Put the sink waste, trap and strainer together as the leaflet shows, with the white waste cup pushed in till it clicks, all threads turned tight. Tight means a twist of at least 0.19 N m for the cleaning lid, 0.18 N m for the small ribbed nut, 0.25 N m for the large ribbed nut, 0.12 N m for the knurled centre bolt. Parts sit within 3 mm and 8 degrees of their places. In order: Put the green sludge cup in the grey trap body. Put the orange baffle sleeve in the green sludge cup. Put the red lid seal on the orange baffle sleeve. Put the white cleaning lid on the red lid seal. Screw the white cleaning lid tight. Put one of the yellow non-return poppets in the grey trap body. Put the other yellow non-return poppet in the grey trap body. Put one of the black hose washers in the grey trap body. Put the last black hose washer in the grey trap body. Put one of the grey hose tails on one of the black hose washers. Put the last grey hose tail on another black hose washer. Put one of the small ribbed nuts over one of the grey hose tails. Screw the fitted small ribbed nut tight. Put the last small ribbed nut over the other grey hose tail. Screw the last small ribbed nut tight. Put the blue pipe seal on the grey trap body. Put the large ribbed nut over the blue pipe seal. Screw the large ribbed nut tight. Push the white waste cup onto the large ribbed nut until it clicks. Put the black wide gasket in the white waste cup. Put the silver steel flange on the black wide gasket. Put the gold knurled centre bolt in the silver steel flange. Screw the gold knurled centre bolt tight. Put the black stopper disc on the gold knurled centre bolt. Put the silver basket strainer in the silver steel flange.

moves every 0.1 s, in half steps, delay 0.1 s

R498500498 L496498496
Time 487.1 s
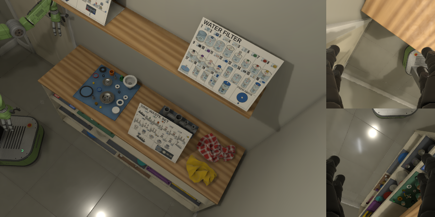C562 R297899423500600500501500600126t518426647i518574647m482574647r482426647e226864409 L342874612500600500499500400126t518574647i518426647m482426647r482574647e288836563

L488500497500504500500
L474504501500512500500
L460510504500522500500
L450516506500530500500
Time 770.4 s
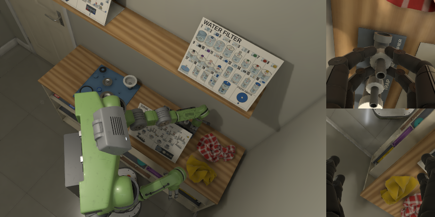C562 R557880319500600500479500598126t518426647i518574647m482574647r482426647e490845291 L609920437500600500459500409012t519513645i518486646m482485646r482515646e539836411

Li502514494m502515493r502484493
Li502515493m502515493r502484493
Li502514493m502515493r502484493
Li502514494m502515493r502484493
Lt499496498i501507497m501508497r501492497
Lt500500499i500500501m500501500r500499500
L497492497500492500500t500501500i500499500m500499500r500501500
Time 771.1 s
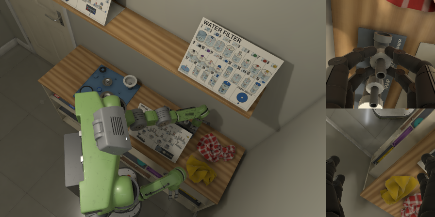C562 R557880319500600500479500598126t518426647i518574647m482574647r482426647e490844291 L609920437500600500459500409012t519514645i518486645m482485646r482515646e539837411

L497494497500482500500t500501500i500499500m500499500r500501500
L497494497500466500500t500502500i500498499m500499499r500502499
L497496497500444500500t500502500i500498499m500498499r500502499
L497498497500424500500t500506500i500494500m500496499r500506500
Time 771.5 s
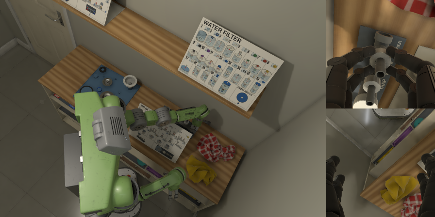C562 R557880319500600500479500598126t518426647i518574647m482574647r482426647e490845291 L609919436500600500477500403017t519516646i518483646m482481646r482517646e539837411

L496500499500408500500i500493501m500495500r500507501
L494500498500400500500t499505501r500504501
L494498498500398500500i500498501m500498501
L494498498500396500500
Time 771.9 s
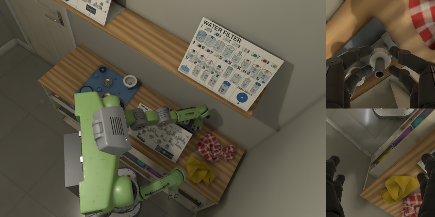C562 R557880319500600500479500598126t518426647i518574647m482574647r482426647e490845291 L609919436500600500544500410030t519522646i518477646m482477646r482523646e538838411

L496496499502396501500
L496498499502396501500m500501500
L499498498500396500500
L499498498501396498500
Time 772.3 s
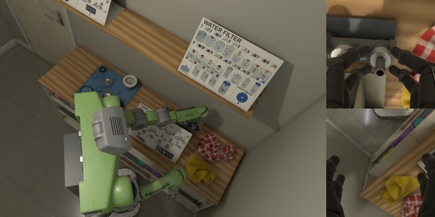C562 R557880319500600500479500598126t518426647i518574647m482574647r482426647e490845291 L609919436499600500594501466030t518523647i518477647m482477647r482523647e538839411

L498496499501398498500
L494498498500398500500
L496496499500396500500
L498496499500396500500
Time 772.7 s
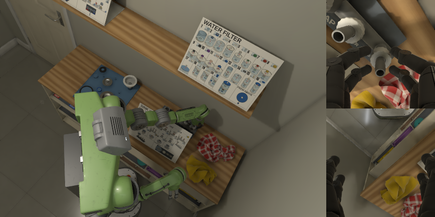C562 R557880319500600500479500598126t518426647i518574647m482574647r482426647e490845291 L609919436500600500592500540030t518523647i518477647m482477647r482523647e538840411

L499498498500396500500
L497498497500398500500
L496498499500398500500
L494498498500396500500
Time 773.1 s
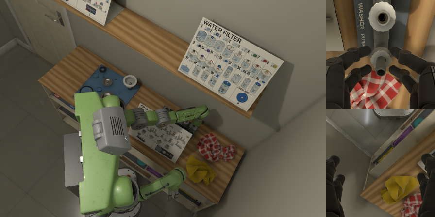C562 R557880319500600500479500598126t518426647i518574647m482574647r482426647e490845291 L610919436500600500547500588030t518523647i518477647m482477647r482523647e538840411

L496496499500396500500
L497496497500396500500
L497498497500396500500
L496498499500396500500
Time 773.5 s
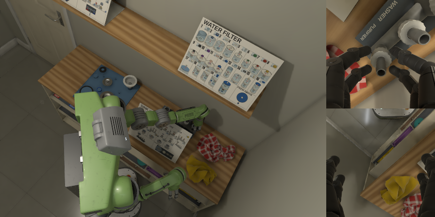C562 R557880319500600500479500598126t518426647i518574647m482574647r482426647e490845291 L609919436500600500472500596030t518523647i518477647m482477647r482523647e538841411

L498496499500396500500
L498496499500420500500
L496498499501460498500e502492501
L496498499
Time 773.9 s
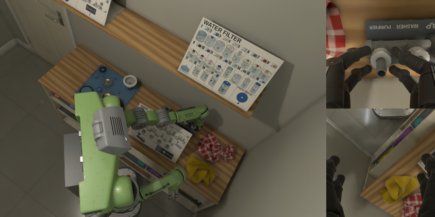C562 R557880319500600500479500598126t518426647i518574647m482574647r482426647e490844291 L609919436500600500415500552030t518523647i518477647m482477647r482523647e538840411

hold
hold
hold
hold
L498500499
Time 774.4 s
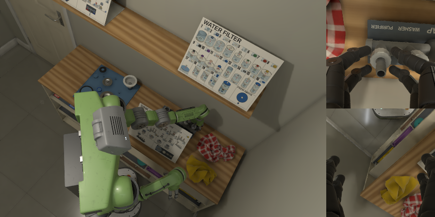C562 R557880319500600500479500598126t518426647i518574647m482574647r482426647e490844291 L609919436500600500414500551030t518523647i518477647m482477647r482523647e537840411

hold
hold
hold
L496498499500502500500t500497500i500503500m500503500r500497500
L496498499500506500500t500495500i500505500m500505500r500495500
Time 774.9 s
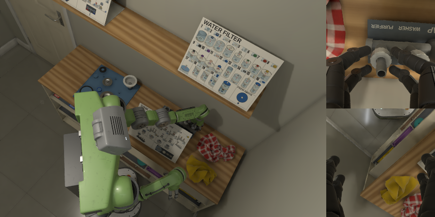C562 R557880319500600500479500598126t518426647i518574647m482574647r482426647e490844291 L609919436500600500414500551030t518523647i518477647m482477647r482523647e538839411

L496498499500518500500t500495500i500505500m500505500
L497498497500534500500t500495500i500506500m500505500r500495500
L497498497500556500500t500495500i500506500m500505500r500495500
L498498499500576500500t501500500i500506500m500502500r500498500
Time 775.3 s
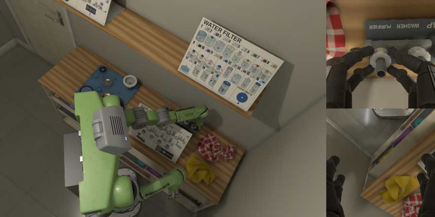C562 R557880319500600500479500598126t518426647i518574647m482574647r482426647e490844291 L609919436500600500425500566019t518517647i518483647m482482647r482518647e538839411

L498496499500590500500t500501500i500506500m500500499r500500499
L498496499500596500500t500495498i500508497m500507497r500492497
L496498499500598500500t499485494i500519491m500519492r500481492
L496498499500600500500t500478490i500529484m500528486r500471486e500498500
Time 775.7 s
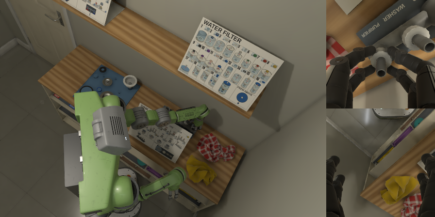C562 R557880319500600500479500598126t518426647i518574647m482574647r482426647e490844291 L609919436500600499473501596016t519517647i518485648m482484646r482517646e538838412

L498498499500600500500t500478489i500530482m500528485r500471485
L498496499500600500500t499480490i500530483m500527486
L498496499501602498500r500472486
L496496499501600498500t498482491
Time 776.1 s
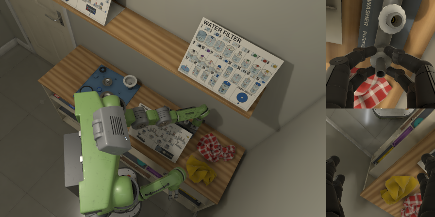C562 R557880319500600500479500598126t518426647i518574647m482574647r482426647e490844291 L609920436499600499553501585011t520513645i518486646m482488645r482514645e539838412

L498496499500600500500
L498496499502598501500e502496499
L498496499500584500500
L498496499500570500500
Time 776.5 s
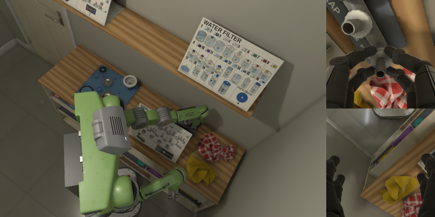C562 R557880319500600500479500598126t518426647i518574647m482574647r482426647e490844291 L609920436499600500596501529011t520513645i518486646m482488645r482514645e539837412

L498496499501558498500
L498496499501552498500
L498496499500550500500
L498496499500550500500
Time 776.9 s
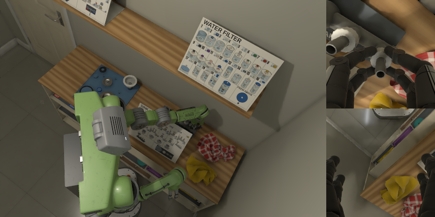C562 R557880319500600500479500598126t518426647i518574647m482574647r482426647e490844291 L609920436500600500599500486011t520513645i518486646m482488645r482514645e539837412

L498496499500550500500
L498496499501550498500e498502499
L500494500501550498500i501531483m501525487r501473486e497504497
L501494498500552500500i501531483m501524488r501474487
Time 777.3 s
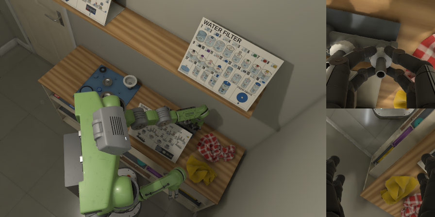C562 R557880319500600500479500598126t518426647i518574647m482574647r482426647e490844291 L609920436500600500587500452011t521513645i518486646m482490645r482513645e538838411

L501494498500552500500i501531483m501523488r501474487
L501494498501550498500i501531483m501522488r501474487
L501496498501550498500t497482491i500530484m500524487r500474486
L502496499501550498500
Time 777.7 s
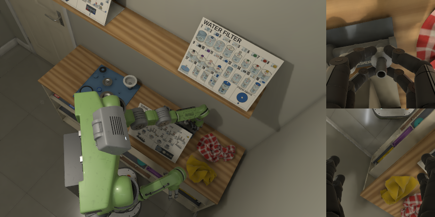C562 R557880319500600500479500598126t518426647i518574647m482574647r482426647e490844291 L609920437499600500564500423010t522512645i518486646m482491645r482512645e539837412

L502494499501538498500
L503494497501526498500
L503494497501520498500
L503494497501520498500
